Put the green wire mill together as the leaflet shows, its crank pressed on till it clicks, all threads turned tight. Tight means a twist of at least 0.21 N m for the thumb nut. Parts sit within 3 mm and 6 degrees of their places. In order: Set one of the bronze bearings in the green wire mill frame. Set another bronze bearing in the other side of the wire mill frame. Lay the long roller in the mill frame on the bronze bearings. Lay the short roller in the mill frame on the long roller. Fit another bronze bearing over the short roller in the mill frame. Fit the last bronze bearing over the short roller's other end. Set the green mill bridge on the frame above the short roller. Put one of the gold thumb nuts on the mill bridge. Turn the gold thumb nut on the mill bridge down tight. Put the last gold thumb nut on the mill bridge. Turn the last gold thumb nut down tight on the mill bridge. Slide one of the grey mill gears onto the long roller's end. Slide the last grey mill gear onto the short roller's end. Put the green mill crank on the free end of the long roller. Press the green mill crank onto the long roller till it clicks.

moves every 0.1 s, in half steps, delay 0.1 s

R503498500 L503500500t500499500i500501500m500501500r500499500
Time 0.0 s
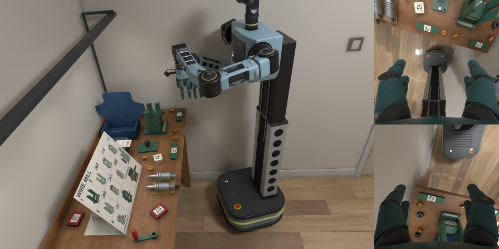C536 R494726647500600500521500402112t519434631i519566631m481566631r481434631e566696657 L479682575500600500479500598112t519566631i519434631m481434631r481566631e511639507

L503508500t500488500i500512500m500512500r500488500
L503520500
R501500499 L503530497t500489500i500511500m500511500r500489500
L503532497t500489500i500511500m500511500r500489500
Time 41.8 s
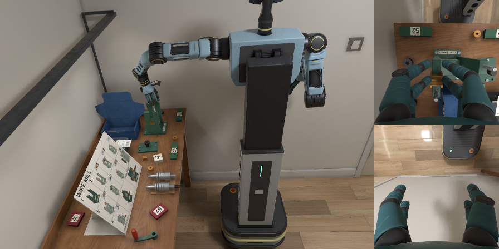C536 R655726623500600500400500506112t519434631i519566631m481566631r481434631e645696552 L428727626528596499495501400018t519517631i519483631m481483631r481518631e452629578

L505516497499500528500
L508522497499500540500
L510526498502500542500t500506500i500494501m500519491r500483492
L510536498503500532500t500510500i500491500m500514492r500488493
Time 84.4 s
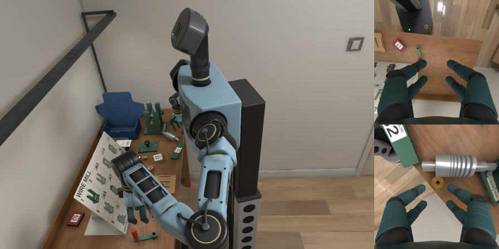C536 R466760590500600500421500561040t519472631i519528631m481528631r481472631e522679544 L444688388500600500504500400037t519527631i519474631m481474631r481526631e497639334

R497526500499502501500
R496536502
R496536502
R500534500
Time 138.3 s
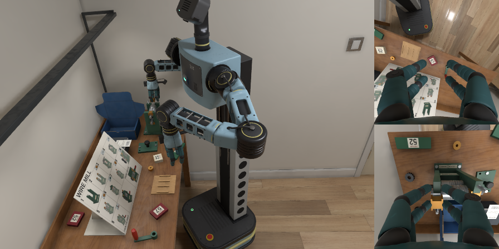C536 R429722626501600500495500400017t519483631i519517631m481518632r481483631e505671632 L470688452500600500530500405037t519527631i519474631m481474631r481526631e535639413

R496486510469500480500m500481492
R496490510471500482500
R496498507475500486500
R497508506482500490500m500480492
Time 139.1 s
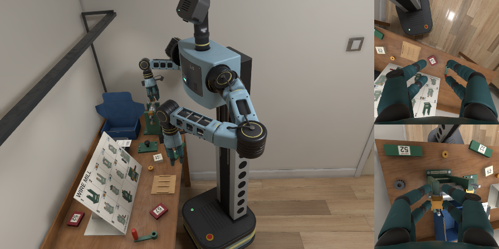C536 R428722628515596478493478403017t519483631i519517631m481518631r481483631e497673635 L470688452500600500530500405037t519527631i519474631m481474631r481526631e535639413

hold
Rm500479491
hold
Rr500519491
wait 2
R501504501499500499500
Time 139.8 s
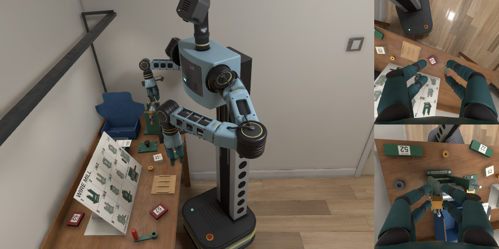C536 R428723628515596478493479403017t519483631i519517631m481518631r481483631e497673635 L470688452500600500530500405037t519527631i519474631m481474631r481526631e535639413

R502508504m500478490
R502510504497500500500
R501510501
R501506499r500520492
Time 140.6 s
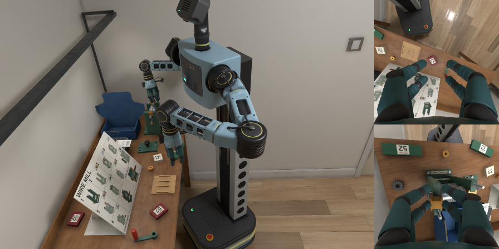C536 R428725628515596477493478403017t519483631i519517631m481517631r481482631e496673635 L470688452500600500530500405037t519527631i519474631m481474631r481526631e535639413

R507506493525500517500
R508506494528500520500m500478491
R507506495525500520500r500522491
R507508495519500515500
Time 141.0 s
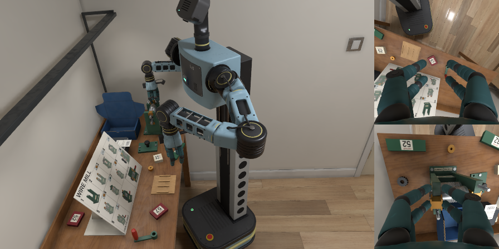C536 R428726627506599490495490401017t519483631i519517631m481517631r481482631e501672633 L470688452501600500530500405037t519527631i519474631m481474631r481526631e535639413

R506510500512500511500
R504508501506500505500
Rr500522491
hold
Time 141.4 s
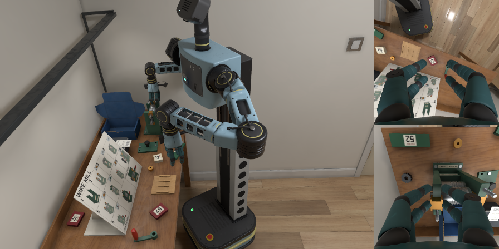C536 R429727626499600499495499400017t519483631i519517631m481517631r481482631e506671631 L470688452500600500530500405037t519527631i519474631m481474631r481526631e535639413

hold
R501502501r500523491
Rt500494499i500506500m500483492r500517492
Rt500490500i500510500m500488494r500512494
Rm500490494r500511494
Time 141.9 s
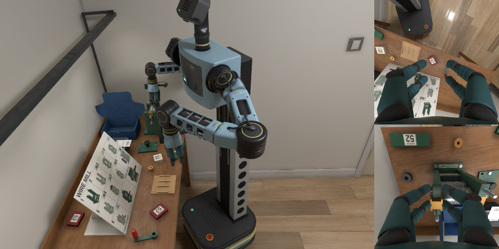C536 R429727626499600499495499400026t519479631i519521631m481517630r481482631e506671631 L470689452500600500530500405037t519527631i519474631m481474631r481526631e535639413

Rt500495500m500492495r500509495
Rm500493496r500508496
Rm500494497r500506497
R500500500m500496498r500505498
Rm500497499r500503498
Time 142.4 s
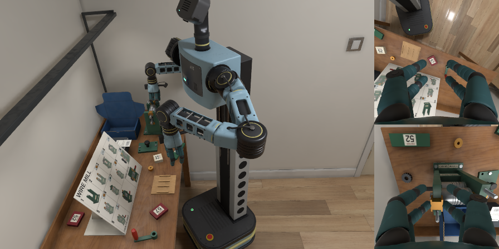C536 R429727626499600499495499400036t519474631i519527631m481519629r481482629e506671631 L470688452500600500530500405037t519527631i519474631m481474631r481526631e535639413

Rm500498500r500502499
Rm500499500r500500499
Rm500501501r500499500
Rm500502501r500498501
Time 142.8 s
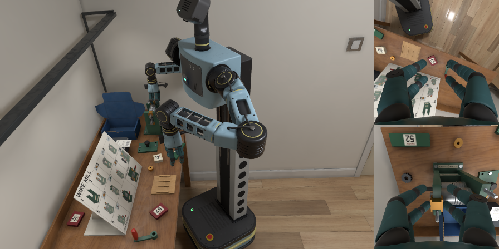C536 R429727626499600499495499400037t519474631i519527631m481519629r481480629e506671631 L470688452500600500530500405037t519527631i519474631m481474631r481526631e535639413

Rm500504501r500497501
Rm500505501r500496501
Rm500505501r500495501
Rm500504501r500496501
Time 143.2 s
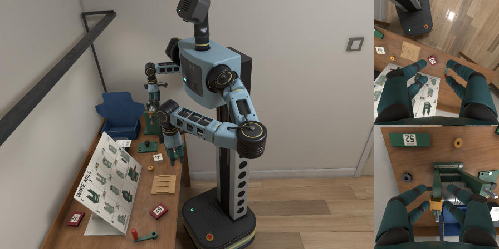C536 R429727626499600499495499400037t519474631i519527631m481523630r481477630e506671631 L470688452500600500530500405037t519527631i519474631m481474631r481526631e535639413

hold
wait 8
R503500500501500499500
R503502500
R503504500
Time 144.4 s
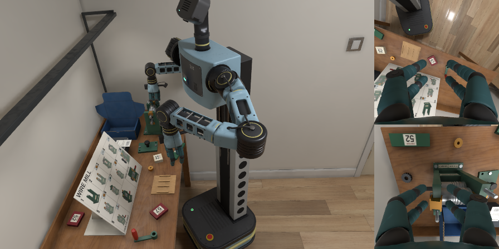C536 R429727626499600500495500400037t519474631i519527631m481526631r481474631e506671631 L470688452500600500530500405037t519527631i519474631m481474631r481526631e535639413

hold
Rt500498500i500501500m500502500r500498500
R501502499m500503500
R500502497t500497500i500503500m500505500r500497500
R500502494m500506501
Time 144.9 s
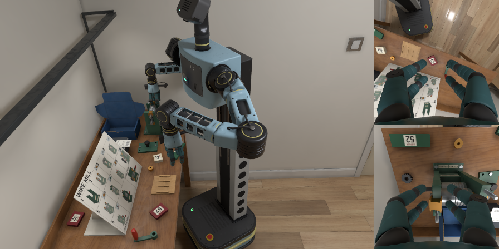C536 R429728626500600500495500400039t519472631i519527631m481526630r481473631e506671631 L470688452500600500530500405037t519527631i519474631m481474631r481526631e535639413

R501502493m500506501
hold
Rm500505501
R500496503m500505501
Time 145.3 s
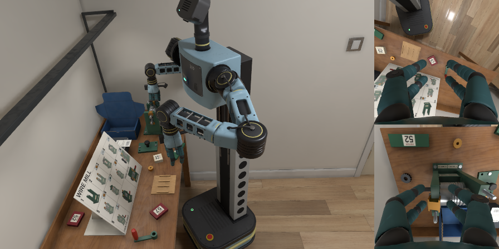C536 R429728625499600500495500400042t519471631i519529631m481528631r481471631e506671631 L470688452500600500530500405037t519527631i519474631m481474631r481526631e535639413

R502492507m500502501
R500492508t500508499i500488498m500488498r500511498
Rt500519494i500472491m500470490r500527491
Rt500502500i500499500m500497500r500501501
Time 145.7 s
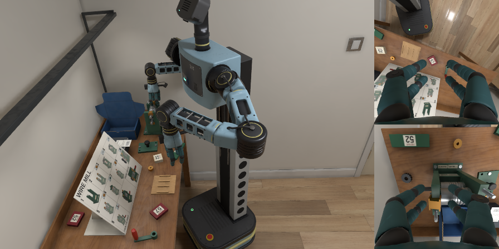C536 R429727626500600500495500400034t519474631i519525630m481526631r481475630e506671631 L470688452501600500530500405037t519527631i519474631m481474631r481526631e535639413

Rr500494502
Ri500514504m500511503r500491503
Rm500506501r500494501
Rr500498500
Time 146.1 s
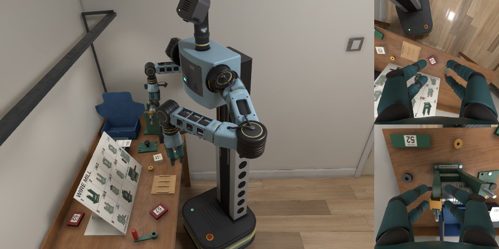C536 R429727626500600500495500400033t519475631i519524630m481525631r481475631e506671631 L470688452500600500530500405037t519527631i519474631m481474631r481526631e535639413

Rt500499500
Rr500501500
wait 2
R501504501m500499500
R501508501
R501508501
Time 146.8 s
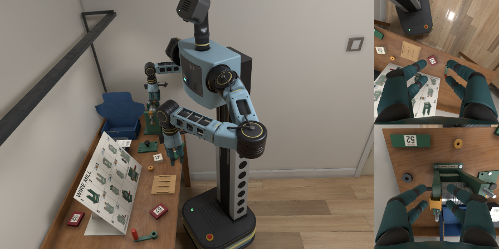C536 R429727626500600500495500400037t519473631i519526631m481527631r481473631e506671631 L470688452500600500530500405037t519527631i519474631m481474631r481526631e535639413

R500506500
R500504500
Rt500499500i500502500m500502500r500499500
R500504500
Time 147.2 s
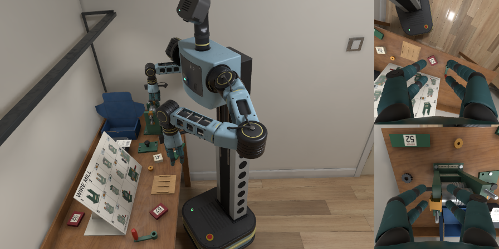C536 R429728626499600500495500400037t519473631i519526631m481526631r481473631e506671631 L470688452500600500530500405037t519527631i519474631m481474631r481526631e535639413

R501504499t500497500i500503500m500505501r500497500
R500504497m500505501
Rm500506501
Rm500507501
hold
Rm500508501
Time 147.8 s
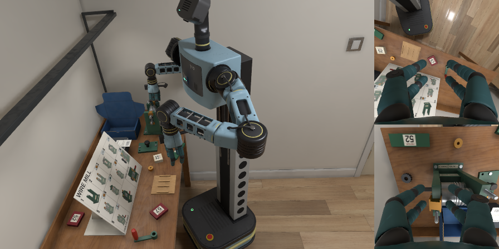C536 R429728626499600500495500400042t519470631i519529631m481526630r481471631e506671631 L470688452500600500530500405037t519527631i519474631m481474631r481526631e535639413

R501502499
R500496500m500508502
R501492501i500499500m500504501r500501500
R500492503t500508498i500487497m500487498r500513497
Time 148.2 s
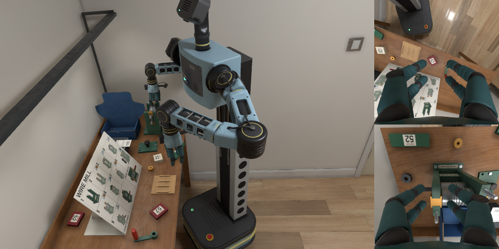C536 R429728626499600500495500400043t519470631i519529631m481530631r481471631e506671631 L470688452500600500530500405037t519527631i519474631m481474631r481526631e535639413

Rt500519495i500471490m500468490r500529490
Rt500529489i500458479m500455478r500542479
Rt500496502i500508502m500505501r500493502
Ri500521507
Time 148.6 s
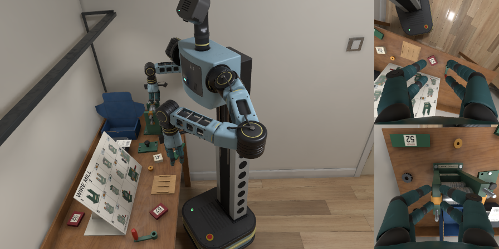C536 R429727626500600500495500400002t519487626i519506624m481507625r481494624e505671631 L470688452500600500530500405037t519527631i519474631m481474631r481526631e535639413

Rm500520507r500479507
hold
hold
Rt500499500
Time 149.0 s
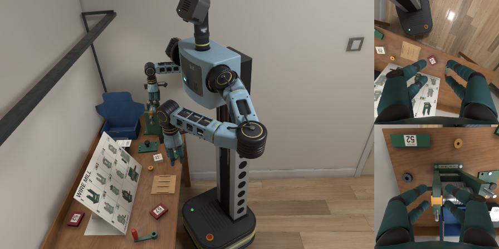C536 R429727626500600500495500400034t519474631i519525631m481525631r481476631e505671631 L470688452500600500530500405037t519527631i519474631m481474631r481526631e535639413

hold
hold
R501480501
R500458497t500494500i500506500m500506500r500494500
R490440475500496500500t500482500i500518500m500518500r500482500e482506508
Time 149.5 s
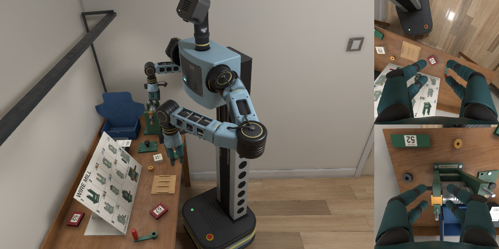C536 R429724626500600500495500400038t519473631i519527631m481527631r481473631e505671632 L470688452500600500530500405037t519527631i519474631m481474631r481526631e535639413

R480432444500492500500t500471500i500529500m500529500r500471500
R467436414500488500500
R457442389499484499500e407512532
R452454377499482499500e378488552
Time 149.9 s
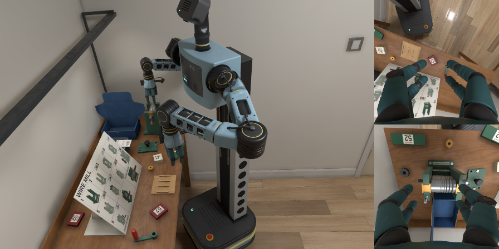C536 R425714616499600500500500400089t519446632i519552632m481552632r481448632e501672633 L470688452500600500530500405037t519527631i519474631m481474631r481526631e535640413

R450464370499482499500e352462566
R450478367497480500500e329436565
R453488364497480500500e313428542
R453494364496482499500
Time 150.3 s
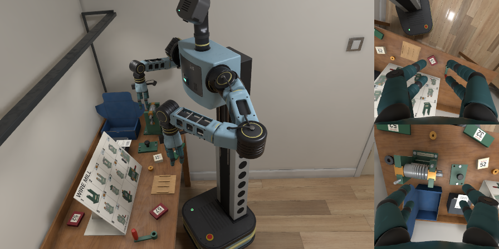C536 R415709592500600501512501401096t519444631i519556631m481555631r481445631e469665645 L470688452500600500530500405037t519527631i519474631m481474631r481526631e535639413

R454498368496484499500e326456476
R453498375497484500500e355498440
R453498378497484500500
R453498378497484500500e406556395
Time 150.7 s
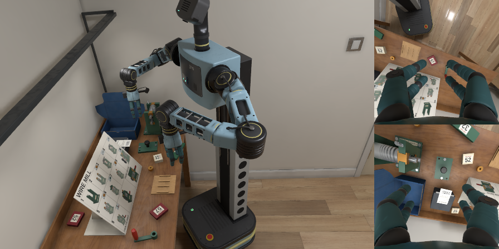C536 R408709573500600501520501402096t519444631i519556631m481556631r481444631e447660641 L470689452501600500530500405037t519527631i519474631m481474631r481526631e535640413

R456498378497484500500e416546390
R464498396499484501500e428522409
R474498421499488501500e448510432
R485498454
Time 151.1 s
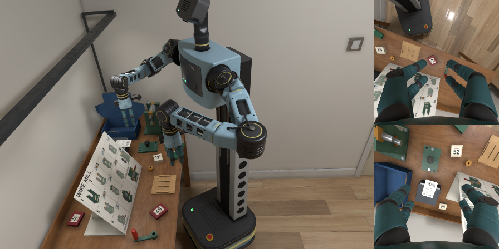C536 R401708554501600501529501404096t519444631i519556631m481556631r481444631e432668624 L470689452500600500530500405037t519527631i519474631m481474631r481526631e536639413

R493498478
hold
hold
hold
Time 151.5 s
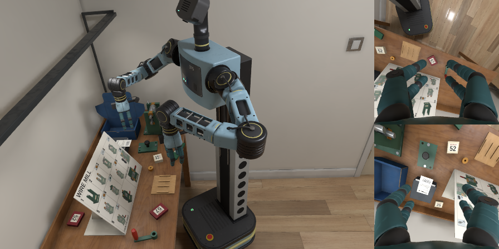C536 R400708550500600500530500405096t519444631i519556631m481556631r481444631e429669619 L470688452500600500530500405037t519527631i519474631m481474631r481526631e536639413

hold
B500501497
B498506485
B495514467
B492521450
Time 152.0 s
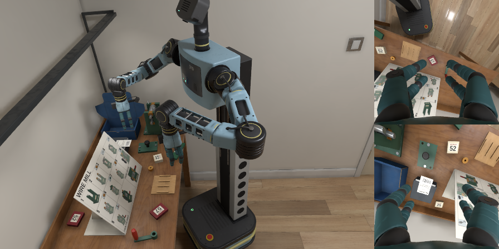C536 R400708552500600500528500404096t519444631i519556631m481556631r481444631e434669621 L468689452501600500527500404037t519527631i519474631m481474631r481526631e532639411

B491525441
B491525440
B492522446
B494516459
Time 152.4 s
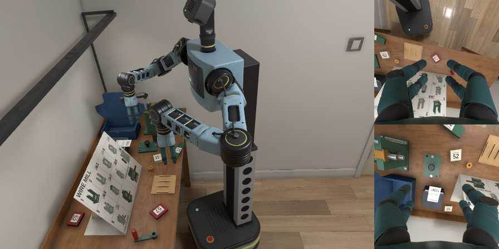C536 R411708562500600500514500401096t519444631i519556631m481556631r481444631e451669625 L463688453500600500513500401037t519527631i519474631m481474631r481526631e521639404

B497509478
hold
hold
hold
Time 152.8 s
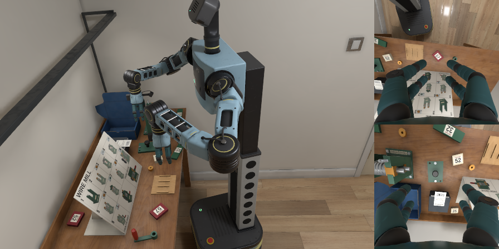C536 R415708566500600500506500400096t519444631i519556631m481556631r481444631e461669627 L459689454501600500505500400037t519527631i519474631m481474631r481526631e514639401

hold
R506498500
hold
hold
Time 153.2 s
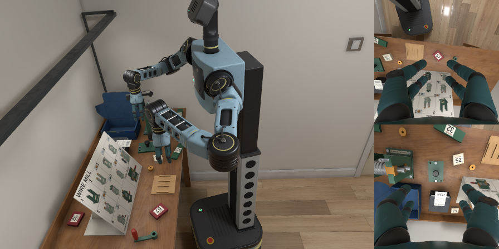C536 R416708567500600500506500400096t519444631i519556631m481556631r481444631e461669627 L460688454500600500506500400037t519527631i519474631m481474631r481526631e514639401

hold
hold
hold
hold
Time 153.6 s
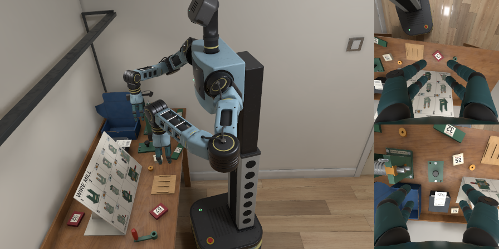C536 R416708567500600500506500400096t519444631i519556631m481556631r481444631e461669627 L459689454500600500506500400037t519527631i519474631m481474631r481526631e514639401

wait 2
R501502501
R502514507
R503532511
R503564511
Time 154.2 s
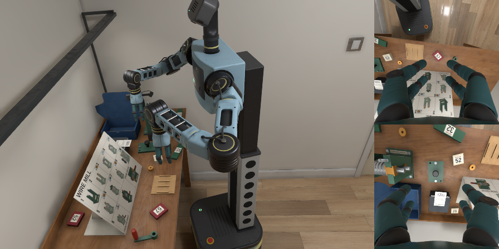C536 R416709567500600500506500400096t519444631i519556631m481556631r481444631e461669627 L460689454500600500506500400037t519527631i519474631m481474631r481526631e514639401

R505594507
R503618503
R504632501
R504638501
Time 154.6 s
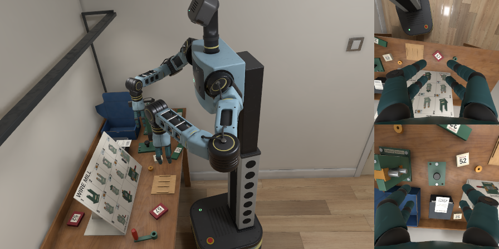C536 R416725568501600500506500400096t519444631i519556631m481556631r481444631e465673626 L460688454500600500506500400037t519527631i519474631m481474631r481526631e514639401

R501638501
R503632500
R504622501
R504596501
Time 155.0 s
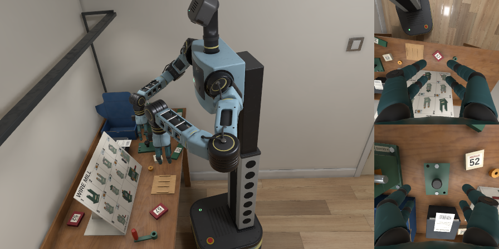C536 R416748568501600500506500400096t519444631i519556631m481556631r481444631e468679622 L460688454500600500506500400037t519527631i519474631m481474631r481526631e514639401

R501570501
R501538501
hold
R501504501
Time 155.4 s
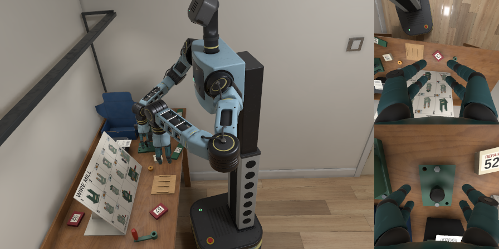C536 R416759568501600500506500400096t519444631i519556631m481556631r481444631e468681619 L460689454500600500506500400037t519527631i519474631m481474631r481526631e514639401

hold
hold
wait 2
R503514500500502500500
R501528499
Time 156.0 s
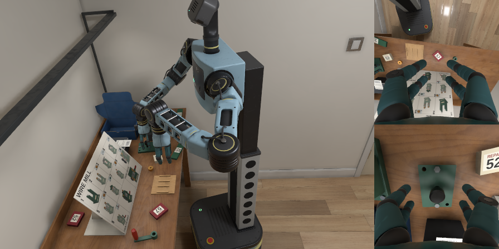C536 R416760568500600500506500400096t519444631i519556631m481556631r481444631e468681619 L460689454500600500506500400037t519527631i519474631m481474631r481526631e514639401

R501540499
R501540499501502501500
R501538501
R503532500
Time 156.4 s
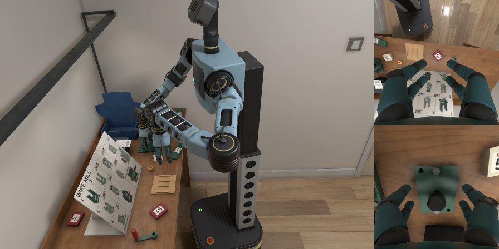C536 R416767568500600501505501400096t519444631i519556631m481556631r481444631e468683615 L460689454500600500506500400037t519527631i519474631m481474631r481526631e514639401

R503520500
hold
R501502501
Rt500506500i500494500m500495500r500506500
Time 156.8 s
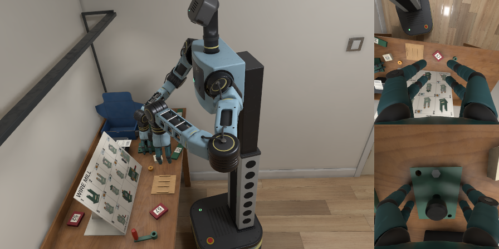C536 R416770568500600501505501400096t519444631i519556631m481556631r481444631e468684614 L460689454500600500506500400037t519527631i519474631m481474631r481526631e514639401

Rt500512500i500488500m500489500r500511500
Rt500509500i500493500m500493500r500507500
Rt500508501i500486501m500486501r500514501
Rt500519500i500469498m500469498r500531498
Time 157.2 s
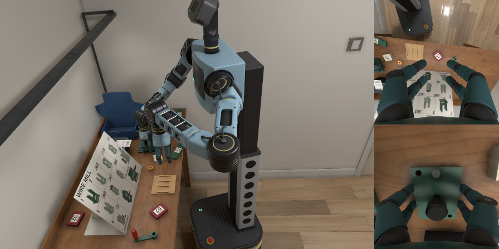C536 R416770568500600501505501400080t519452631i519548631m481548631r481452631e468684614 L460689454500600500506500400037t519527631i519474631m481474631r481526631e514639401

Rt500532496i500451489m500451489r500549489
Rt500535494i500448486m500448486r500552486
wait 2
R500478500t500533495
R500456500
R500430500
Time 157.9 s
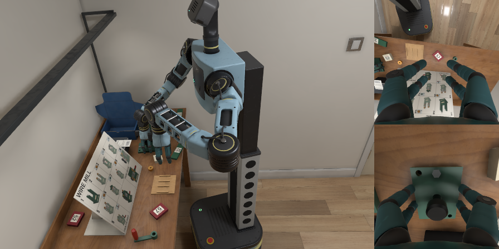C536 R416768568500600501505501400077t519454631i519547631m481547632r481454632e469683615 L459689454501600500506500400037t519527631i519474631m481474631r481526631e514639401

R501410501
R503382500
R503362500
R500348500
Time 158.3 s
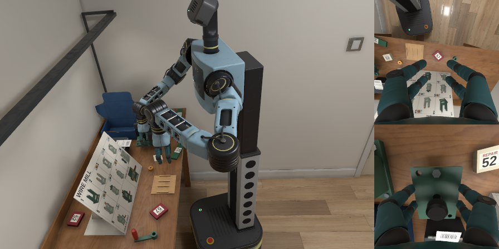C536 R416754568500600501504501400077t519454631i519547631m481547632r481454632e468680620 L459688454501600500506500400037t519527631i519474631m481474631r481526631e514639401

R501344499
R500342500499498499500
R502344504499494499500
R504356520500476500500
